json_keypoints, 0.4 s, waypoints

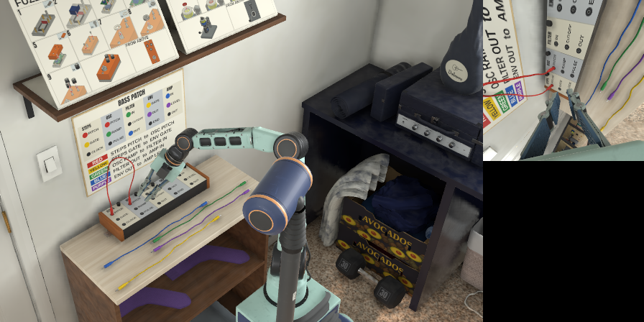R 576 142 160, 38 41 -83, -75 -39 -54, 20. Base. Camera -744 1004 1532, 55 -56 -62, -70 -71 1
{"arm": {"points": [530.2, 93.1, 259.3, 591.4, 149.8, 170.7, 561.3, 134.2, 149.0]}, "base": [0.0, 0.0, 0.000]}

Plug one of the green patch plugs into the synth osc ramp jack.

{"arm": {"points": [511.3, 61.8, 234.3, 557.4, 134.0, 147.9, 520.0, 129.5, 133.6]}, "base": [0.0, -0.2, 0.000]}
